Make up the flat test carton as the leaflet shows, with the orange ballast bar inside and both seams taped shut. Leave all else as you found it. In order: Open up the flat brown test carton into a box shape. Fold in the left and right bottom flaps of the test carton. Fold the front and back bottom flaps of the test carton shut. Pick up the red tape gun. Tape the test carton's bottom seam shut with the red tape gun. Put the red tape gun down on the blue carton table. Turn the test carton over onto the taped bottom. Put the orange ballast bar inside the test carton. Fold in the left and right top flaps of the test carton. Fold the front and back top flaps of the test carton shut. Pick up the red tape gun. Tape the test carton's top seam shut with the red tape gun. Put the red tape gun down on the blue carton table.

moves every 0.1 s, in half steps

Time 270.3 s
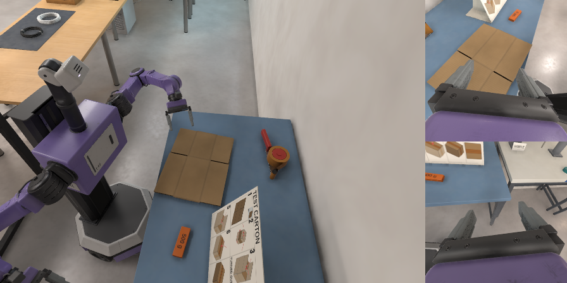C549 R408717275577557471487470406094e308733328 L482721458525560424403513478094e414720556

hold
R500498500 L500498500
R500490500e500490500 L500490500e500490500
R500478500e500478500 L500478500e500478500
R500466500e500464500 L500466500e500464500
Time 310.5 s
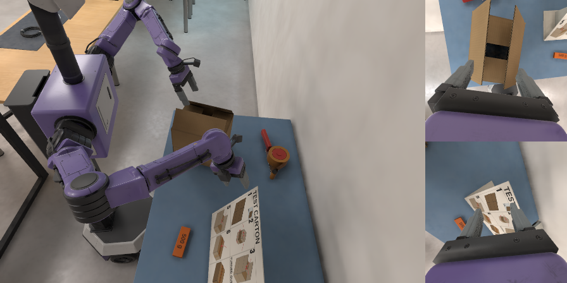C549 R537684359540592497585461464060e445629315 L493678463540591486468500405094e429618543

hold
hold
R498500500 B502500503
B508500513
B516500528
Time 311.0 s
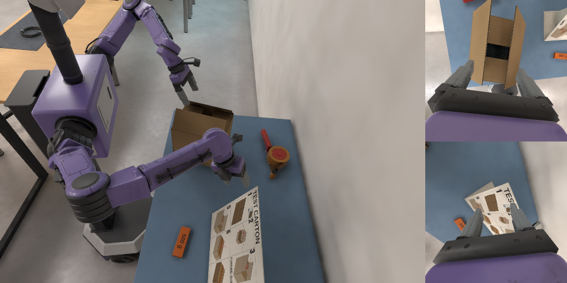C549 R538684361540591497585461465060e447629316 L493677464540591487469500405094e429618543

R506502504 L504502504 B525501544
R508504507 B533502558
R509504509 B539503568
L502502508 B543503573
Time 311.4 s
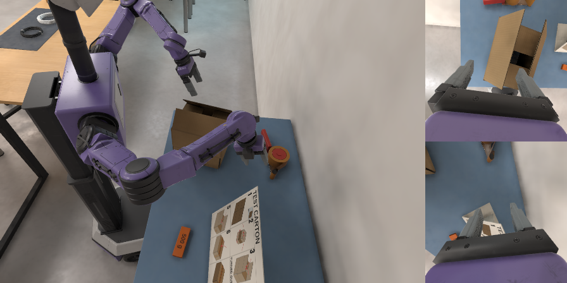C549 R560685388540592503590462478060e477629330 L500678483541591493484500401094e424618552

B545503575
B545503576
B543504575
B540503569
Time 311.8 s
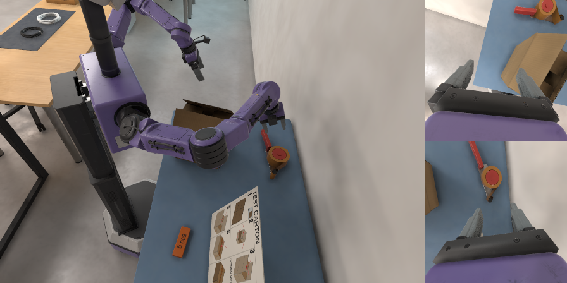C549 R584685432538592512592462499060e514629357 L503678512542591502506500400094e414618562

B535503558
B529502546
R496496494 B521501534
L498496494 B512501518
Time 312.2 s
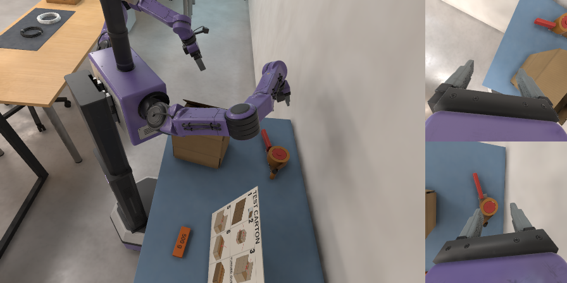C549 R593685465536592517592462512060e536629379 L502678532541591508520499402094e407618567

R497496490 L498496492
L498496492
hold
hold
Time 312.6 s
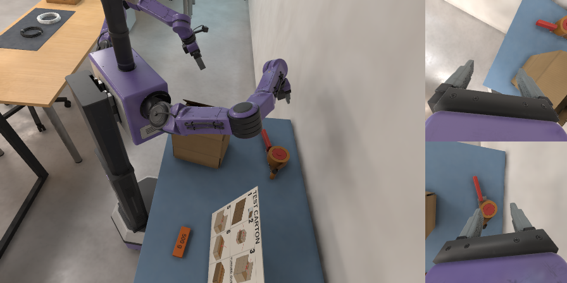C549 R593684465536592518591461513060e537629381 L502677532541591509521500402094e406618568

hold
R511542509486510507500
R519584515473518514500
R523618517467520520500
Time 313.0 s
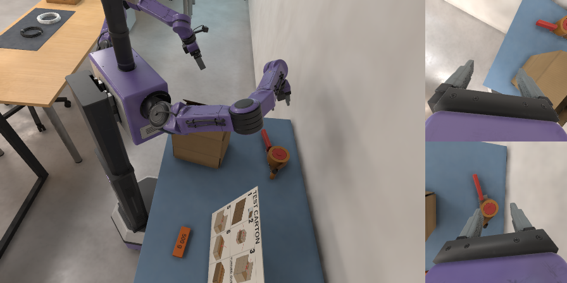C549 R595690466534594510593465511060e539628387 L502677532541591509521500402094e406617568

R521630519471516524500
R515634511483510525500
R508634502492506527500
R503634490500502526500
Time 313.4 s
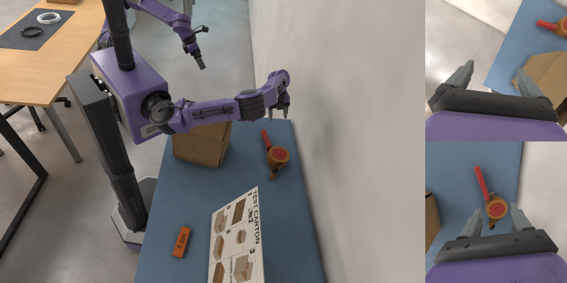C549 R598712469520598495598480508060e544634403 L502678533541591509521500402094e406617568

R499632482504496526500
R495634476508490528500
R492626474510486525500
R493590478507488520500
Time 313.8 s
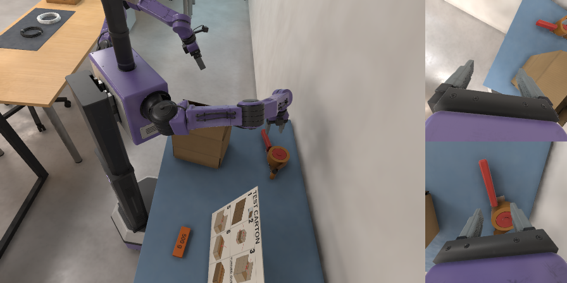C549 R597734466504600498599496511060e547647406 L502678532541591509521500402094e406617568

hold
hold
hold
hold
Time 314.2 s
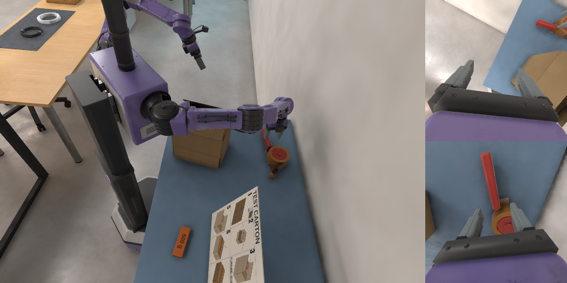C549 R597740464499600500599501515060e547651406 L502678532541591509521500402094e406618568

hold
hold
hold
hold
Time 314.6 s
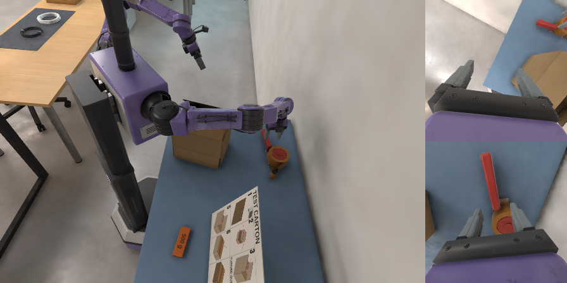C549 R597740464500600500599500514060e547651406 L502678532541591509521500402094e406618568

hold
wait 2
R498536494
R495572490500500498497
R493592488
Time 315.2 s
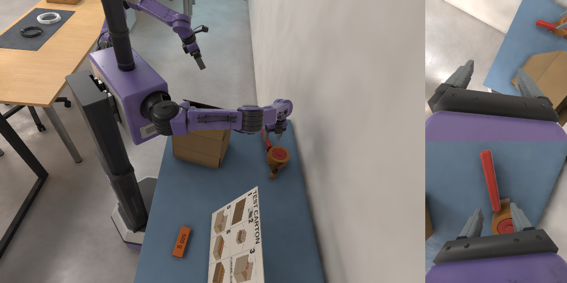C549 R597743464500600500599500514060e547653407 L502678532541591509521500402094e406618568

R496586492500500498496
R498574496
R498562498
R498540500
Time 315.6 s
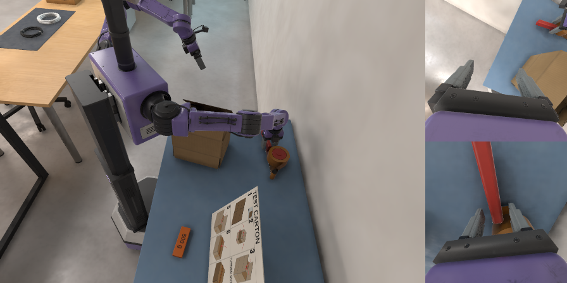C549 R596759463500600500599500514054e547661410 L502678532541591509521500402094e406617568

R500520500
hold
hold
hold
R500500500500500500460
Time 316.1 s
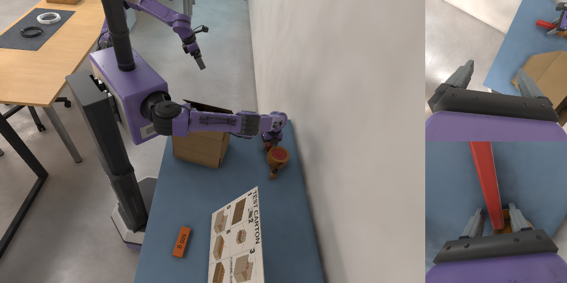C549 R596761463500600500599500514054e547662410 L502678532541591509521500402094e406618568

R500500500500500500460
R500500500500500500460
R498500500500500500474
hold
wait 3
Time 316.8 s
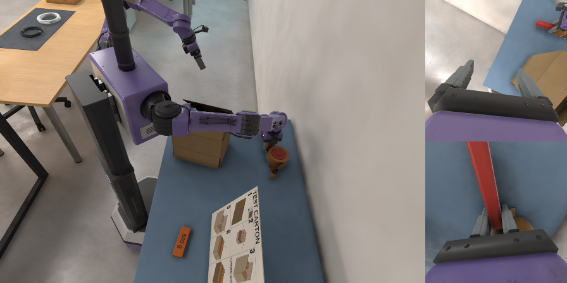C549 R596761463500600500599500515026e547662410 L502678532541591509521500402094e406618568

R500450500
R500398500
R502352500
R498338498
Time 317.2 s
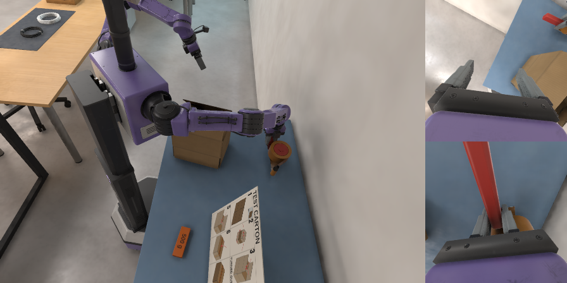C549 R596749463500600501599500514026e547655406 L503678533541591509521500402094e406618568

R498334500
R500338500
R502340500
R500340500
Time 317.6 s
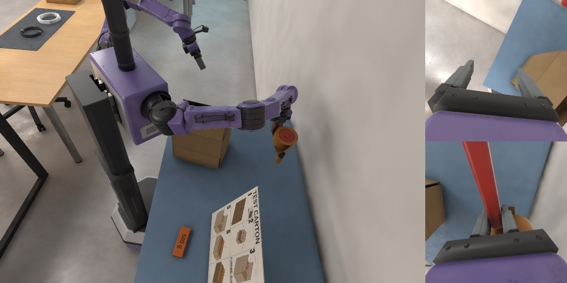C549 R596722462500600500599500514026e546642400 L502678532541591509521500402094e406618568

R500338500
R498338500
R498338500
R498348502
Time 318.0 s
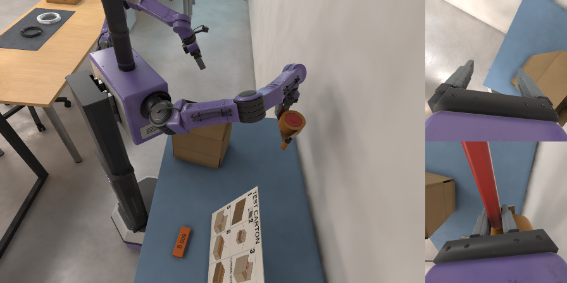C549 R596696462500600500599500514026e542631398 L502678532541591509521500402094e406618568

R500390502
R500438502
hold
R500492500
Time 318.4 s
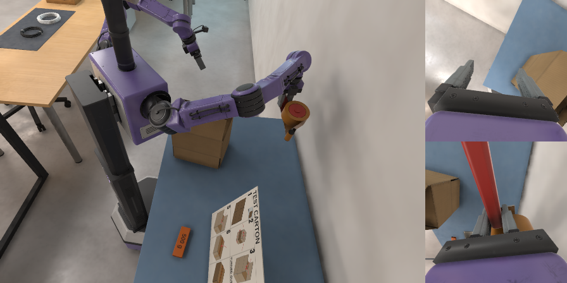C549 R596683463500600500599500514026e541626399 L502678532541591509521500402094e406618568

hold
hold
B498500496
B492500487
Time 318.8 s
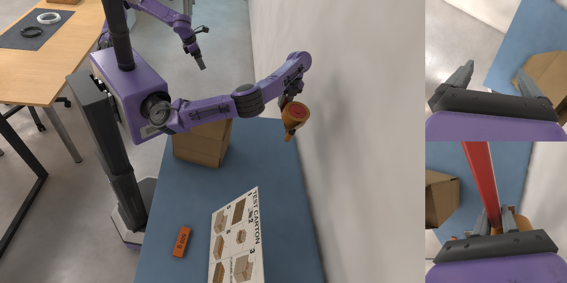C549 R596683461500600500599500513026e540625398 L503678532541591508520500402094e407618568

B483500474
R497494490 L498496492 B474501463
B466501454
R491492491 B460501447
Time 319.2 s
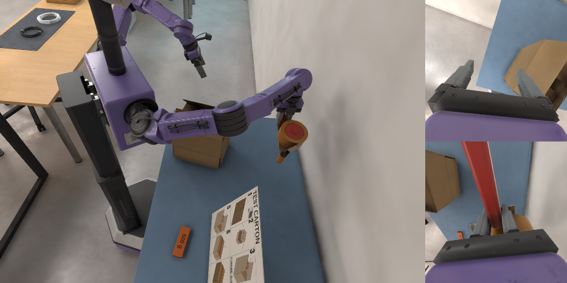C549 R587683428500600501600500499026e524625378 L505678512542591502506500400094e414617563

R492494496498500498500 L494498498 B456501440
B454502434
B454502431
B456502433
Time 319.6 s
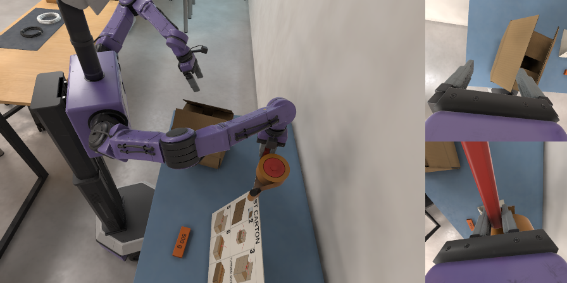C549 R565683391500600500598500481026e492625349 L500678488542591494488500401094e422617553

B460501439
B466501448
B473500459
R504496508 B481500471
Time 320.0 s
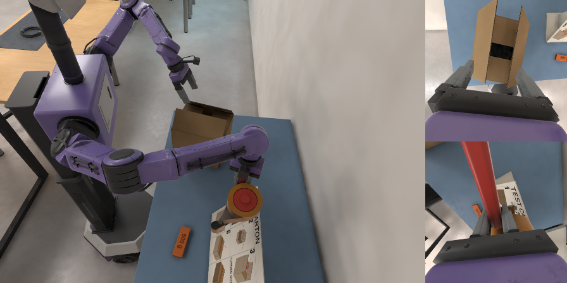C549 R539682358501600501593500464026e462625331 L492677465540591488471500404094e427617544

L502502506 B490499485
R506498506 L502502506
hold
hold
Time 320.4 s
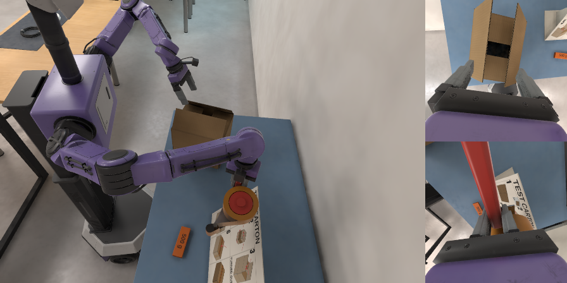C549 R538683357500600500593500463026e458625330 L492678465540591487469500405094e426617543

hold
hold
R496496500
hold
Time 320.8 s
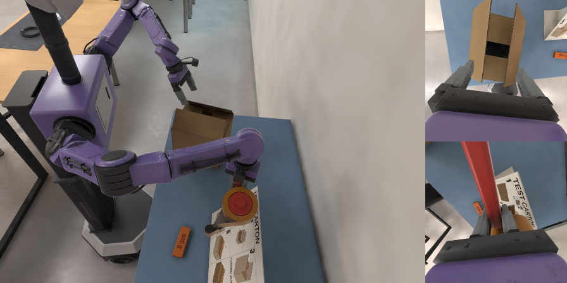C549 R537682356500600500593500462026e457625330 L491678464540591487469500405094e427618543

hold
hold
hold
hold
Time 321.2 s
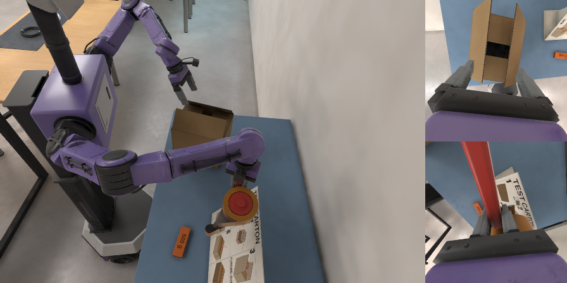C549 R537683356500600500593500462026e457625330 L492678464540591487469500405094e427618543

R517496543492526493500 B500500500
R535494586485552483500
R550496623482572475500
R552498633484576467500
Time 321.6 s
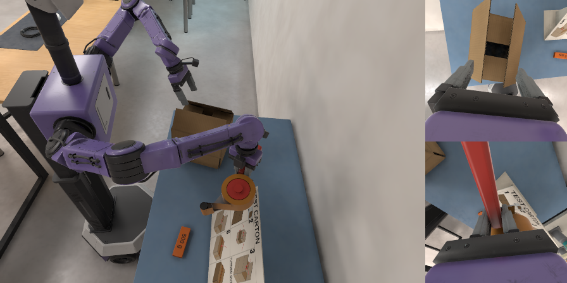C549 R542682367506600494581491442026e461624337 L492678463540591487469500405094e427617543

R550500633488574461500
R548502625489572457500
R549502615495566450500
R553500607499562444500
